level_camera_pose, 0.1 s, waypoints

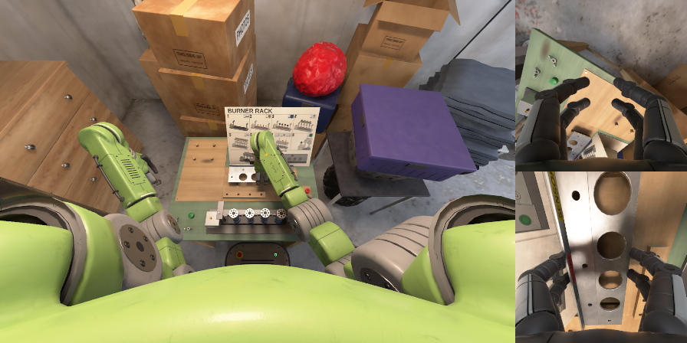R 20 755 385, 0 100 0, 0 0 -100, 83, tips 18 -51 147, 18 48 147, -18 48 147, -18 -51 147. L -426 629 301, 0 100 0, -50 0 87, 34, tips 19 25 147, 18 -25 146, -18 -25 146, -18 25 146. Base. Head 0 62. Camera 795, 0 88 47, 100 0 0
R505689346500600500500500400083t500500500i500500500m500500500r500500500 L393657325500600500450500587034t500500500i500500500m500500500r500500500 B500500500 E500500

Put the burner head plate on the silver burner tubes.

R508664324500600500498500400068t500517500i500472497m500471496r500531497 L393657325500600501450500587033i500501500r500499500 E496500
